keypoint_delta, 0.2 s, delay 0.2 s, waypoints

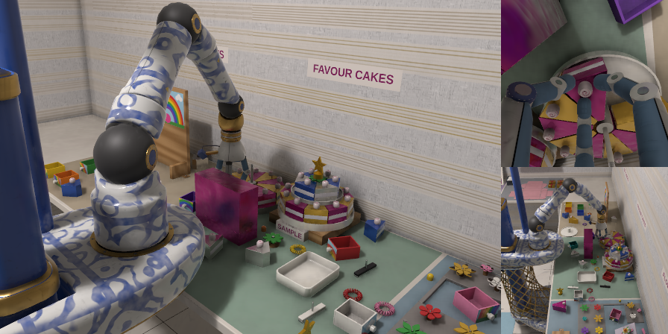R -48 536 1226, 0 100 1, 12 -1 99, 25, tips 0 -21 146, 18 10 146, -18 10 146. Base. Camera 1391, 1 36 93, 100 -2 0

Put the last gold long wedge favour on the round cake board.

R493445501500500494502500506t500497500i503502500m497502500 B500500500
